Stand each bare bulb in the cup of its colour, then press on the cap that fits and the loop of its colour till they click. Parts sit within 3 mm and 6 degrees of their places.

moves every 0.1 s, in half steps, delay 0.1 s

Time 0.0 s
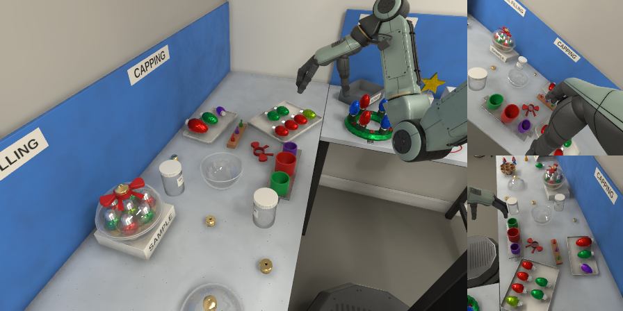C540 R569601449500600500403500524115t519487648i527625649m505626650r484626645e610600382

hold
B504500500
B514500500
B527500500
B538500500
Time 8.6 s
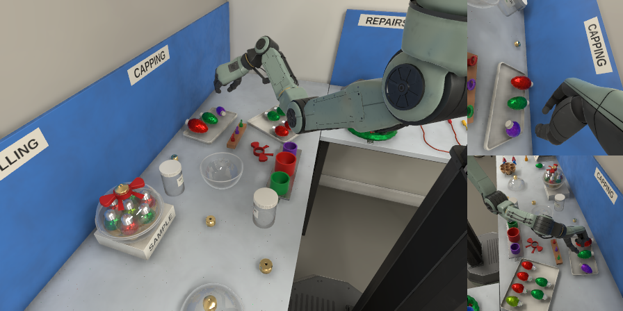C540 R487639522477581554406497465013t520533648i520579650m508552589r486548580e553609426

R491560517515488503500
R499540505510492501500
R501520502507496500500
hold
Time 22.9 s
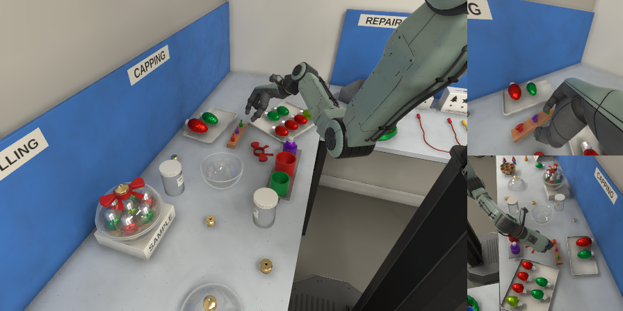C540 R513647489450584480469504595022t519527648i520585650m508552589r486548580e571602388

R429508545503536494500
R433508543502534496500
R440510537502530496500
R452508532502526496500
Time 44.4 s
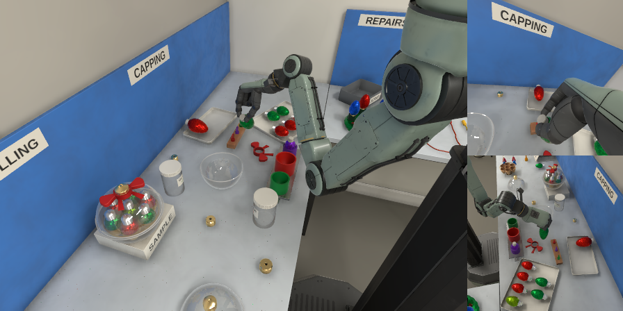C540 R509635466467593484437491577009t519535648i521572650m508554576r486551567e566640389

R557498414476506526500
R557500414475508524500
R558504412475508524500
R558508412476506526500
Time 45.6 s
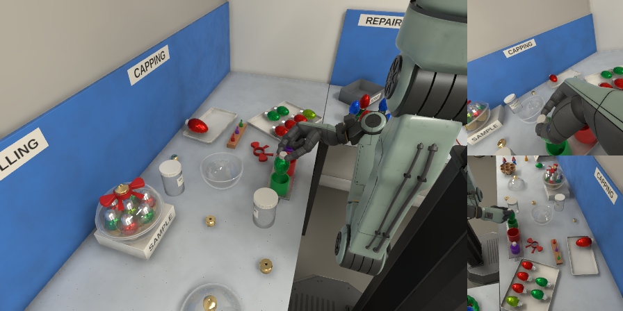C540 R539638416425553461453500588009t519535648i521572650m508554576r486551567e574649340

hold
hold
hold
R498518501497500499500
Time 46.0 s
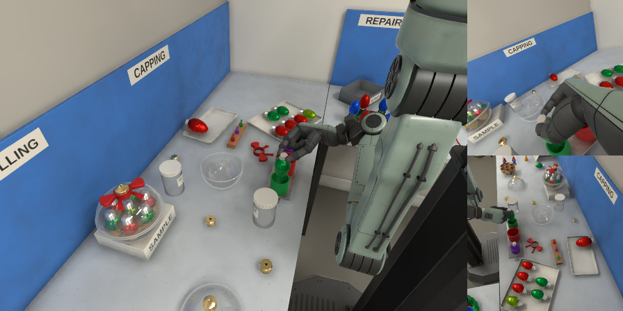C540 R539639416425553460453500588009t519535648i521572650m508554576r486551567e574649340

R498540504495500499500
R498554504496500498500
R497558502498500497500
R498548501
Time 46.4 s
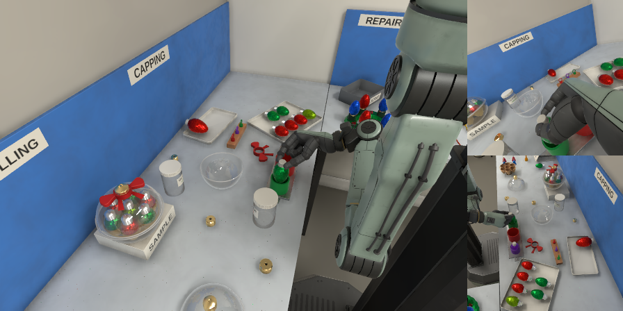C540 R539648417426553458453503588009t519535648i521572650m508554576r486551567e573649339

R500532500
R500514500
hold
hold
R500500500500500500500
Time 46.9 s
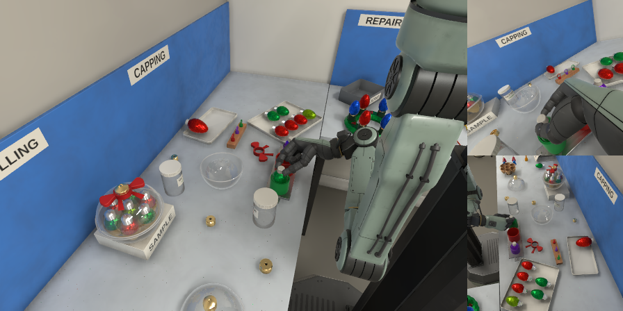C540 R538653417426553458453504588009t520535649i522572650m508554576r486551567e573649336

hold
hold
hold
R500500500
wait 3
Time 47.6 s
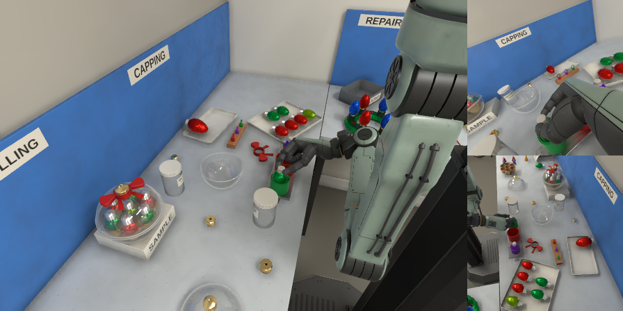C540 R539653417426553458453504588010t520534648i521572650m508554576r486551567e573649337

Rt500507498i501493498
Rt500502500i500498500
Rt500499500i500501500
hold
Rt500499500i500501500
Rt500499500i500501500
Rt500497500i499503500
Rt500493500i499510499m500500502r500499504
Rm500498508r500499506
Rt500497500i499507500m500499506r500499508
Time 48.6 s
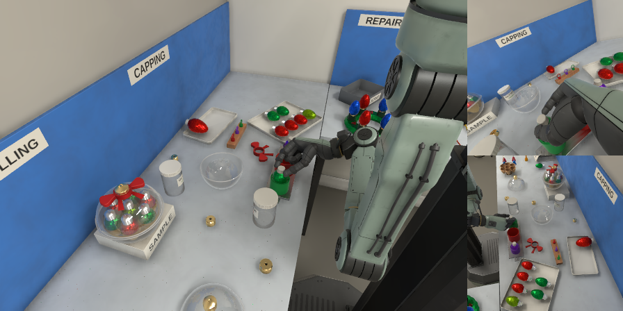C540 R539653417426553458453504588019t520529649i521579650m508554577r486551569e573649337

Rm500498509r500499507
Rt500502500m500500507r500499506
R500496500r500499504
R500480500
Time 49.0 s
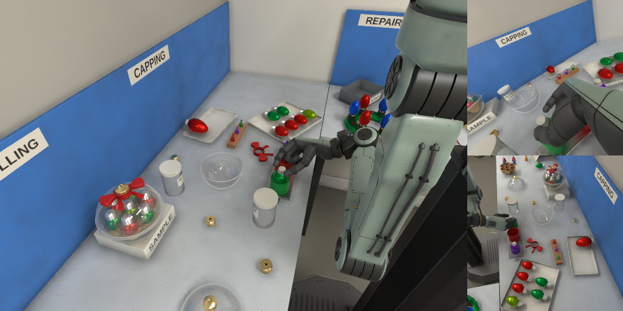C540 R539653417426553458453504588021t520528649i520584650m508552587r486549578e573649337

R495464503499502498500t500499500i500501500m500500502
R477454525496506489500t499495500i499505500
R458454547490512478500t499492500i499508500
R444464560488514475500t500489500i500510500
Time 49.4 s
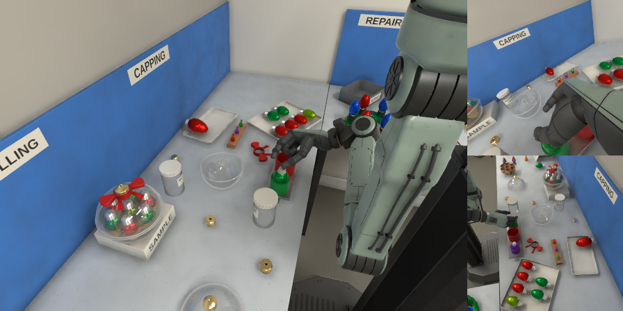C540 R535645420428556459456509589025t520526649i520587650m508552590r486549579e574649340

R438476568490516474500t500488500i500511500
R432482574490520474500t500489500i500511500
R429484578490522474500
R428488579491522473500
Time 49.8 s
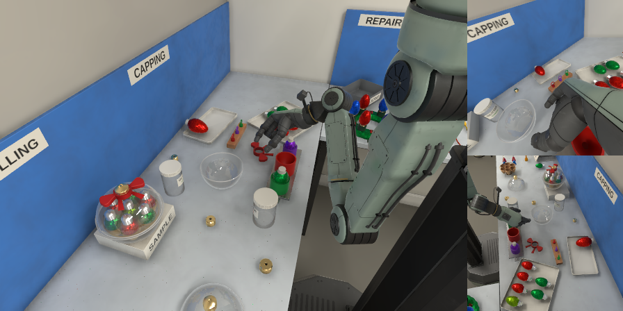C540 R521641436436567462471525592045t519512649i519600650m508552590r486549579e576649358

R426492580494522473500
R426494580496522477500
R426496580499522478500
R428500579501524478500
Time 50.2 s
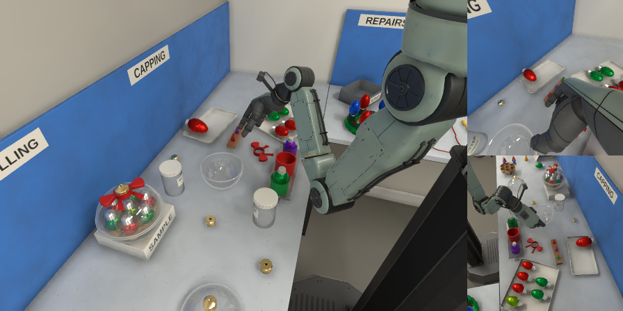C540 R505639454444576467492534594048t519510649i519603650m508552590r486549579e566644379

R428502579504524479500
R428506579507522480500
R428508579510522481500
R427512577514520480500
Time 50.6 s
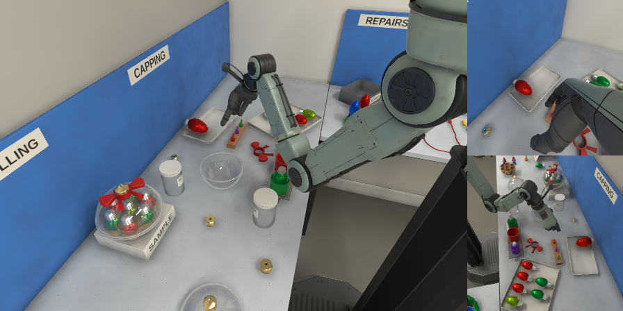C540 R489640472452585478512531594048t519510649i519603650m508552590r486549579e552636393

R427518577516520479500
R431524572517518481500
R435528567518516483500
R442536559520514482500
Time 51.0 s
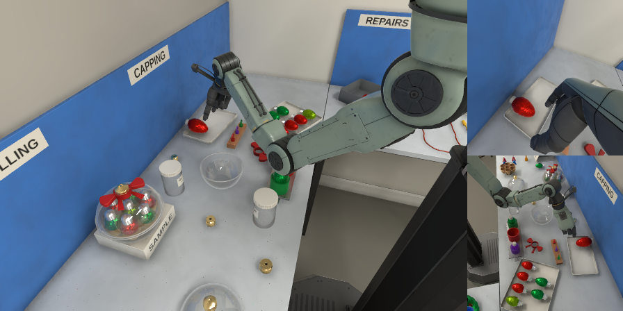C540 R473644489463593493529518594048t519510649i519603650m508552590r486549579e538626400

R451546551518512483500
R464550537516510484500
R480546521514508488500
R492534509509506492500
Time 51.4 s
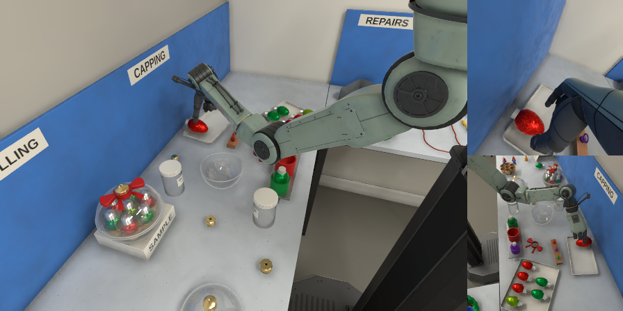C540 R464654499475597507538503593048t519510649i519603650m508552590r486549579e527618403

hold
hold
R502502499
hold
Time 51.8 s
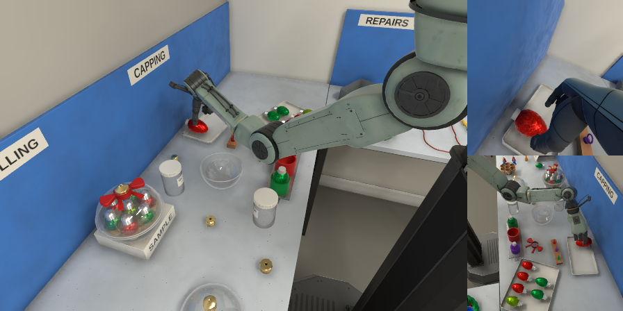C540 R463657500477597510540500592048t519510649i519603650m508552590r486549579e526617403

hold
hold
R495512503
R488526507
R482532508
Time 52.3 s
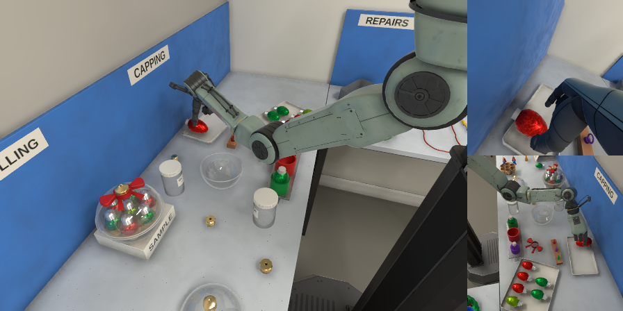C540 R463658500477597510540500592048t519510649i519603650m508552590r486549579e525617403

R479532507
R482528508
R487524505
R492512502
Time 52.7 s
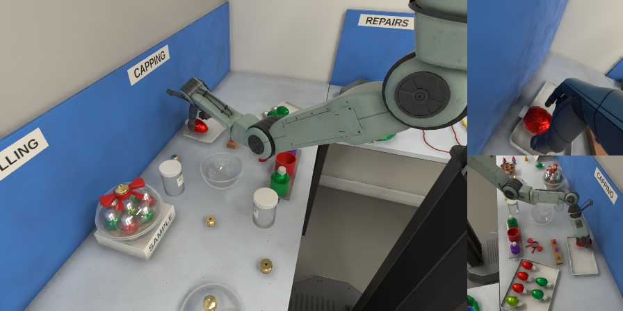C540 R459665502477597510540500592048t519510649i519603650m508552590r486549579e523613405

hold
hold
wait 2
Rt500505500i500499500
Rt500506500i500497500
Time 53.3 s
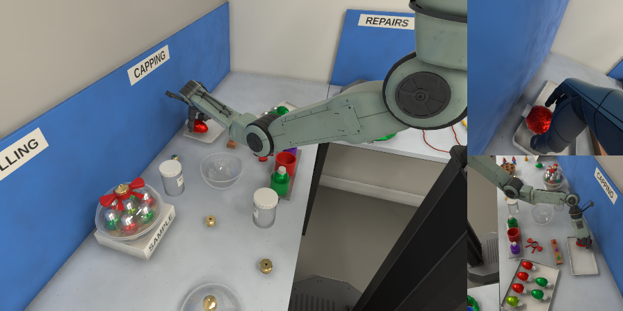C540 R458667502477597510540500592048t519510649i519603650m508552590r486549579e522612405

hold
Rt500505500
Ri500497500
Rt500504500i500496500
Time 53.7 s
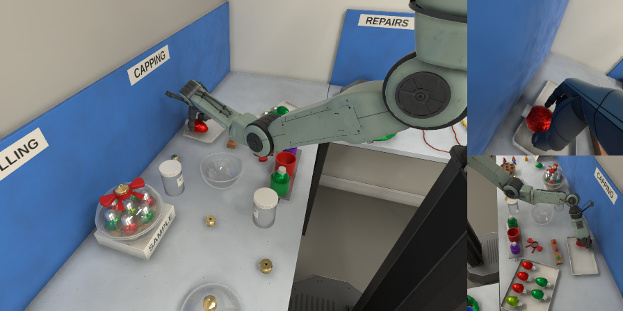C540 R458667502477597510540500592040t519517649i519600650m508552590r486549579e522612405

Rt500503500
Rt500504500i500496500
Rt500499500i500500499
Rt501503499i501496499m500500499r500500499
Rt501505499i501494499m500499496r500500496
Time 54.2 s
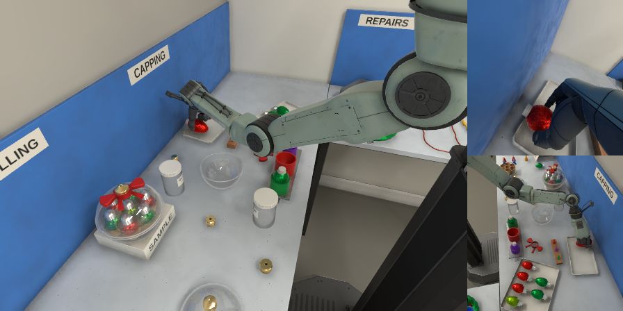C540 R458667502477597510540500592036t519519649i519596650m508552590r486549579e522612405

hold
R500492500t500506500i500493500m500500496r500500496
R500480500500498500500m500500496r500500497
R503476501500490500500m500500496r500500497
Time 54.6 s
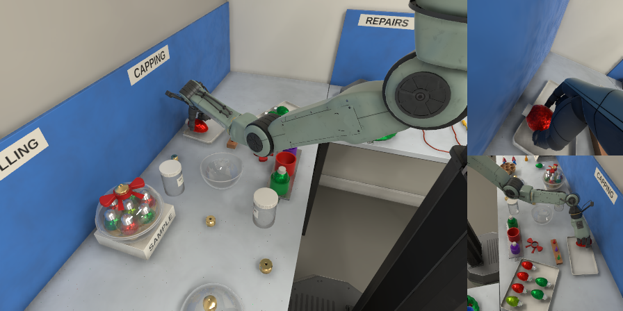C540 R458666502477597510540500592035t520520648i520595650m508551586r487549575e522612405

R506482503500478500500t500507499i501494500m500500496r500501497
R510488506500470500500
R516490507500468500500m500501497r500501497
R517494506498466501500
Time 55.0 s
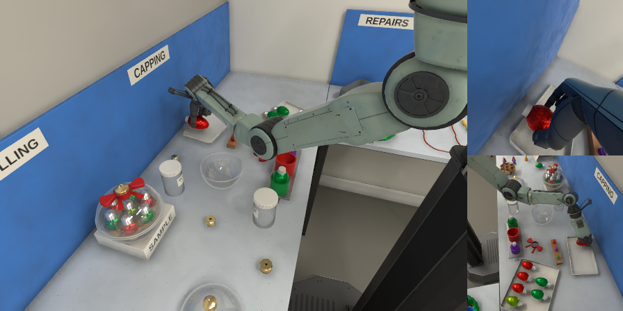C540 R459662503476597507526500597034t519520649i520595650m508552581r486550572e526615405

R516496507501466502500
R517498509501466502500m500501498r500501499
R517498509500466500500
R517498509500466500500
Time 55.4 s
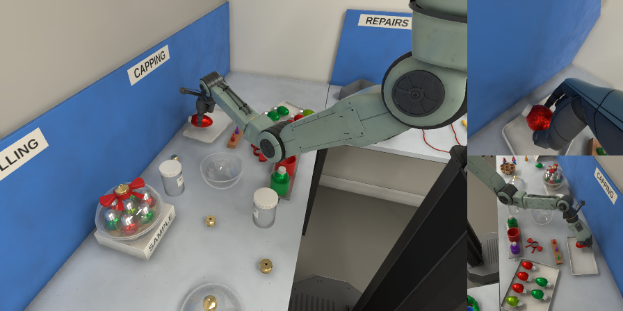C540 R462661504475597500500500600035t519520648i520595650m508553579r486550569e532619406

R516502507498466501500
R517502506498466501500
R516502507500466500500
R516504507500466500500
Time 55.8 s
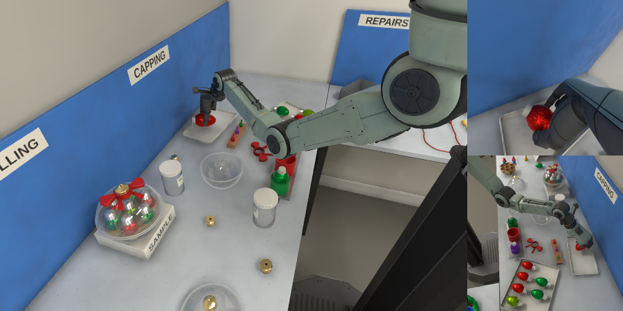C540 R466661506476597493473500596035t519520648i520595650m508553578r486551569e538619410

R513506506501468502500
R510508506501476502500
R506506503498484501500
R502504499498490501500
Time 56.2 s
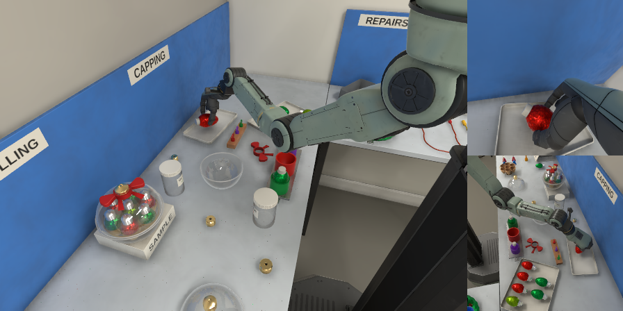C540 R469663507478597488452500587035t519520648i520595650m508553578r486551569e541616414

R500500500500496500500
hold
hold
hold
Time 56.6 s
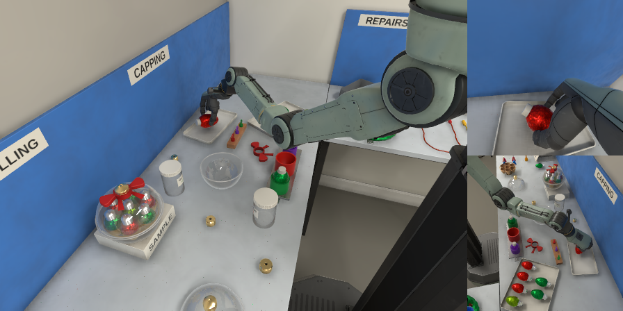C540 R469663507479597487448500585035t519520648i520595650m508553578r486551569e541615415

hold
R499508498t501505500
R499516498t501504500i500495500m500500501r500500501
R499518498m500500502
R500514500i500496500r500499502
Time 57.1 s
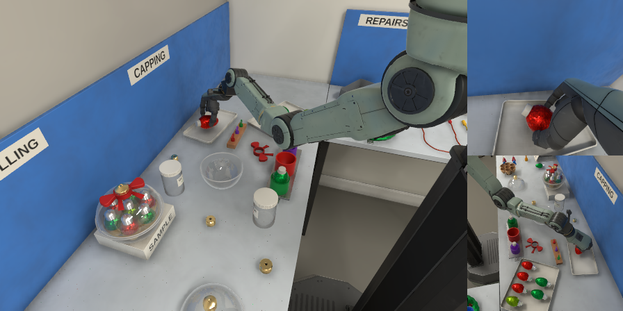C540 R469665507479597487448500585036t520520649i520595650m508553578r486551569e541616415

R500508500m500500502
Rr500499502
Rt499504499m500499502
hold
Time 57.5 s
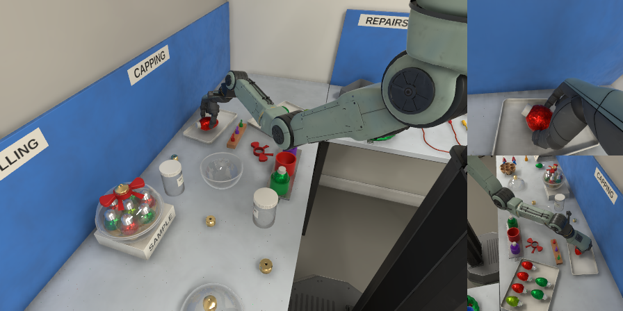C540 R469667507479597487448500585036t520520649i519595650m508553580r486550571e541616415

Rt499503500i500497500m500500501
Rt500501500i500499500m500501499
Rt501500500i500501500
Rt500499500
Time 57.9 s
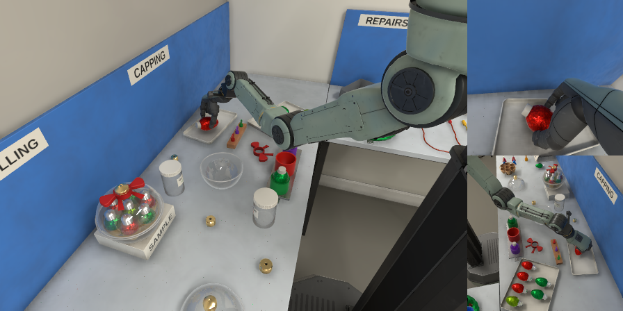C540 R469667507479597487448500585036t520519649i519595650m508553581r486550572e541616415

R500502500t500499500i500501500
Rt500499500i500501500
Rt500497500i500503500
Rt500494500i500505500m500499503r500499502
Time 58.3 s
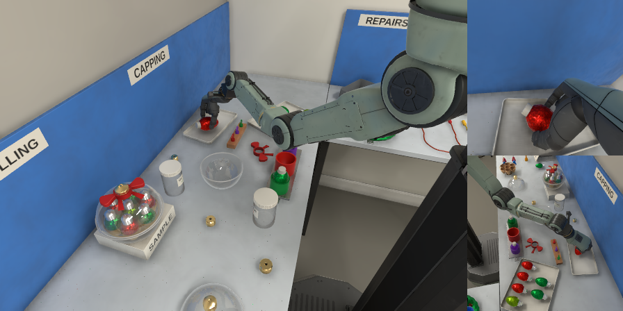C540 R469667507479597487448500585039t520518649i519597650m508554580r486550572e541616415

Ri500503500m500499506r500499505
Rm500500506r500499506
R500496500m500500505
R500482500t499499500m500500504r500500503
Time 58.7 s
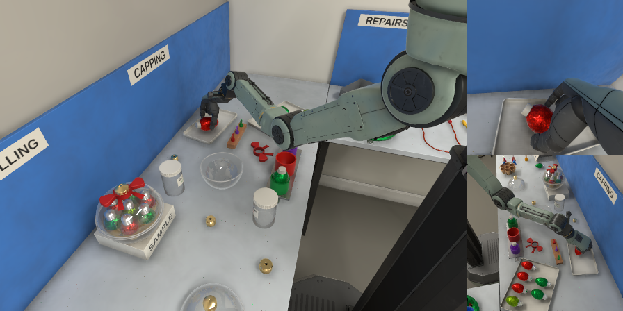C540 R469667507479597487448500585045t520512649i519601650m508553586r487549577e541616415

R499468498501500497500t499500500
R496460498506500490500
R493460495511500482500
R486464492514500476500
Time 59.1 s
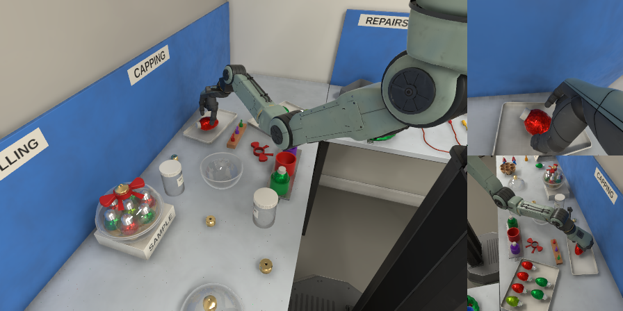C540 R469660507483598490448500585046t519512649i519601650m508552589r487549579e540615415

R477470488515500473500t500502500
R469478483516502472500t500506500i500496500
R466486480518502471500t500509500i500493500
R466496480516500472500t500511500i500490500
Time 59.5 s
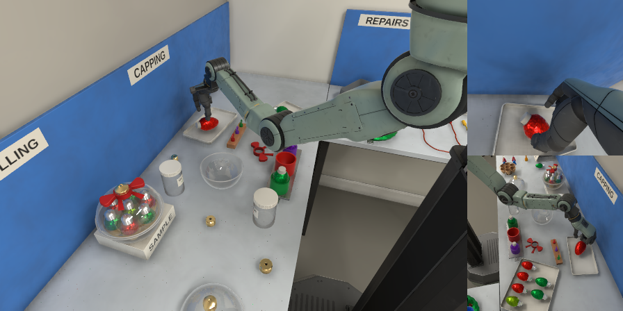C540 R464654504503600502449500586041t519515649i519599650m508552589r487549579e532614412

R469504483514500476500t500504500i500495500
R479508487511500482500t500503500i500495500
R489508493507500489500t500499500
R496504498503500494500t500502500i500494499m500500498r500500498
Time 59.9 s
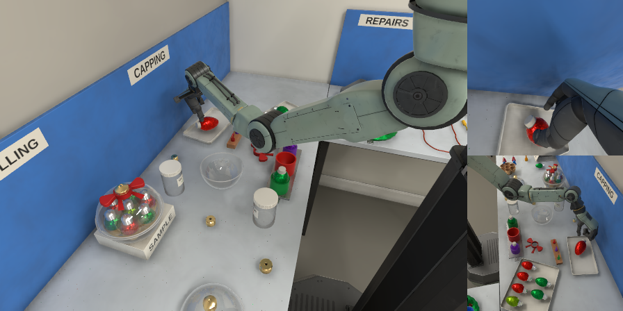C540 R459655501520597511449500586030t519522649i519591650m508552589r487549579e524612408

Rt500499500i500497500m499500500r500500501
Rt500501500i500498500r500500501
Rt500504500i500496500m500500499r500500499
Rt500502500i500500499m500500501r500500501
Ri500501500
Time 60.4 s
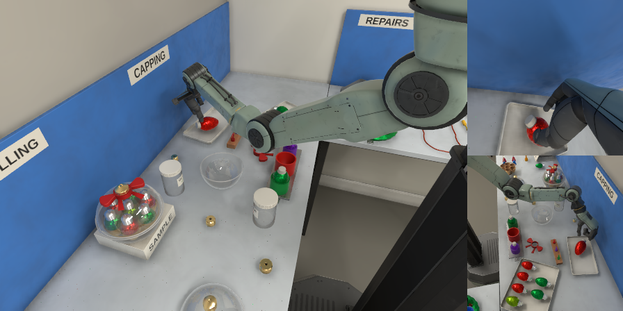C540 R459655501521597512449501586028t519523649i520587650m508552589r487549579e523611407

Ri500502500r500500501
hold
R500502500
R497514499502500499500
R495528499
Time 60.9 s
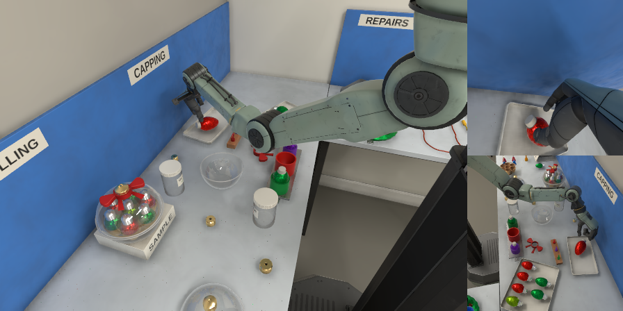C540 R459656501521597512449500586027t519524649i520588650m508552590r487549580e523611407

R495538499502502499500
R496538500502502499500
R497534499
R499526498
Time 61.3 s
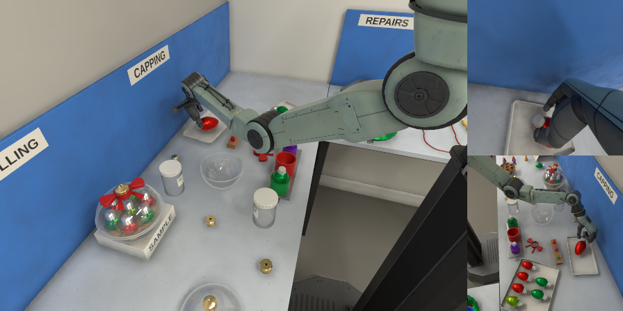C540 R458664501523597513450500586027t519524649i520588650m508552590r487549580e523611407

R499516498
hold
hold
hold
R502500499
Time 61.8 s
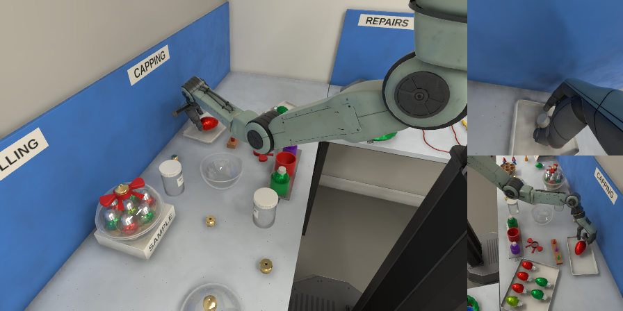C540 R458667501522597513450500586027t519524649i520588650m508552590r487549580e522611406

hold
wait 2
Rt500504500i500497500
Rt500505500i500495500
Rt500505500
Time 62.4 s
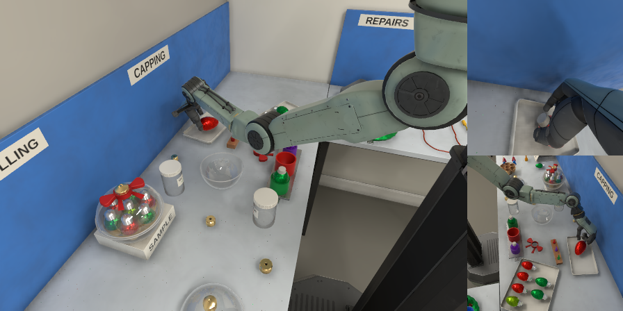C540 R458667501522597513450500586024t519526649i520587650m508552590r487549580e523612406

Rt500505500i500495500
Rt500504500i500495500
Rt500504500i501495500
Rt500504500i501495500
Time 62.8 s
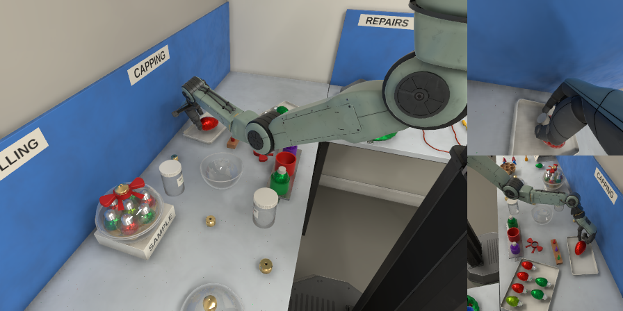C540 R458667501522597513450500586016t520532649i520581650m508552590r487549580e523612406

Rt500504500i501495500
Rt500504500i500495500
Rt500502499i500497499
Rt500506498i500494498m500500498r500500498
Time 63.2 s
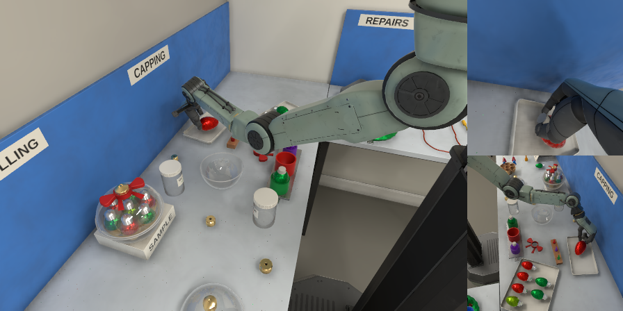C540 R458667501522597513450500586012t520534649i521577651m508552590r487549580e523612406

Rt501510497i501491497m500500496r500500496
R500490500
R500472500499500503500t501510498i502491498m500500496r500500496
R507450496496500509500m500500496r500500497
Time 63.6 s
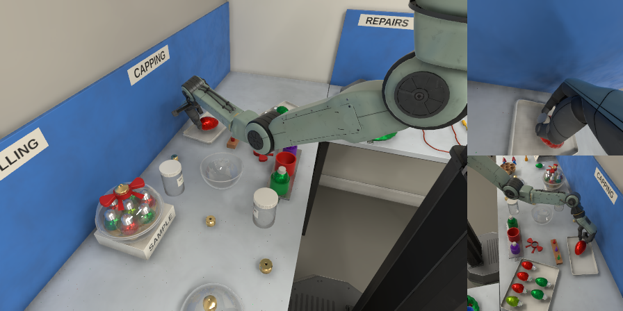C540 R458665501522597513450500586011t520535648i521576650m508552586r487549576e523612406

R518434492491500517500m500500496r500500497
R529426486487500521500m500500496r500501497
R540430477484500525500
R551438468484502525500m500500496r500501497
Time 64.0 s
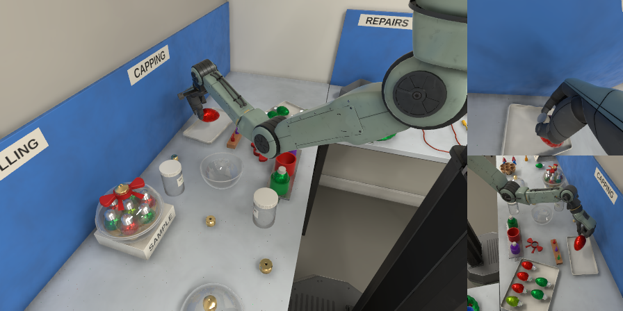C540 R462651498509599507450499586010t520535648i522577650m508553581r487549572e528615406

R561444462484502525500
R572448456483500526500m500500497r500501497
R581456449482500529500m500501497
R586462446480500530500
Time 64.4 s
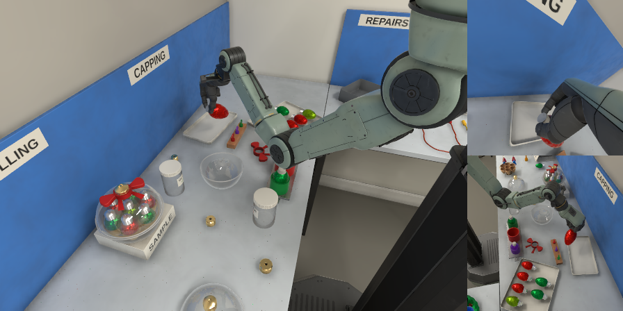C540 R475638489488599496451498587010t520535648i522577650m508553577r486550569e539624405

R590470444478500531500r500501499
R591476441478500531500
R592482440480500530500
R592486440480500530500
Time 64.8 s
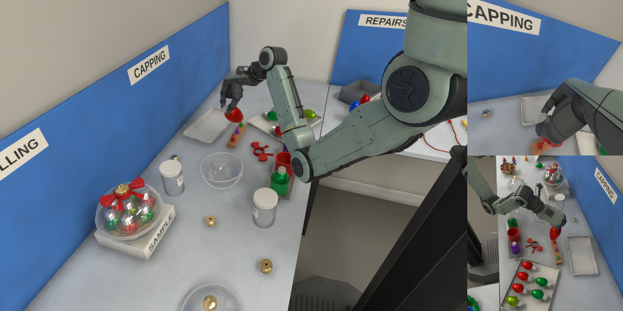C540 R494632476465592483452498587011t520535648i522577650m508554576r486551568e555633399

R592490440478500531500
R594494439479500533500
R593498437481498532500
R593500437480498530500
